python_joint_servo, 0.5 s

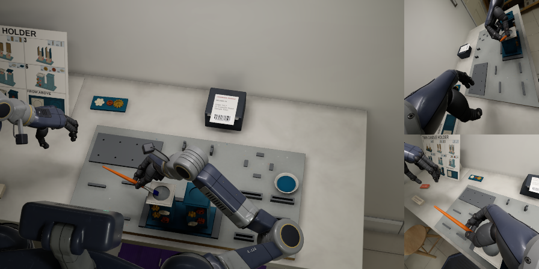R joints 39 73 -64 110 83 -80 68, 409 -5 184, -38 56 -74, 92 25 -29, 3, tips 16 37 124, 24 55 126, 6 54 124, -10 42 57, -20 38 53. L joints 56 78 -49 92 92 -96 -22, 483 241 222, 1 0 -100, -58 82 0, 60, tips 14 -9 124, 24 -84 125, 6 -84 125, -10 -40 66, -21 -39 60. Torso joints 487. Base. Camera -415 -357 1621, 57 12 -81, 18 -98 -2
right.servo_j([0.683, 1.267, -1.115, 1.926, 1.440, -1.388, 1.193])
right.gripper.move(0.003)
right.move_thumb(0.016, 0.037, 0.124)
right.move_index(0.024, 0.055, 0.126)
right.move_middle(0.006, 0.054, 0.124)
right.move_ring(-0.010, 0.042, 0.057)
right.move_little(-0.020, 0.038, 0.053)
left.servo_j([0.973, 1.361, -0.858, 1.599, 1.611, -1.675, -0.384])
left.gripper.move(0.060)
left.move_thumb(0.014, -0.009, 0.124)
left.move_index(0.024, -0.084, 0.125)
left.move_middle(0.006, -0.084, 0.125)
left.move_ring(-0.010, -0.040, 0.066)
left.move_little(-0.021, -0.039, 0.060)
torso.move(0.487)
base.move(0.000, 0.000, 0.000)

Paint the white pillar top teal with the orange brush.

right.servo_j([0.683, 1.297, -1.103, 1.943, 1.464, -1.391, 1.223])
right.gripper.move(0.000)
right.move_thumb(0.021, 0.078, 0.100)
right.move_index(0.019, 0.034, 0.116)
right.move_middle(0.005, 0.037, 0.114)
right.move_ring(-0.011, 0.042, 0.056)
right.move_little(-0.019, 0.038, 0.054)
left.move_thumb(0.015, -0.009, 0.124)
left.move_ring(-0.010, -0.041, 0.065)
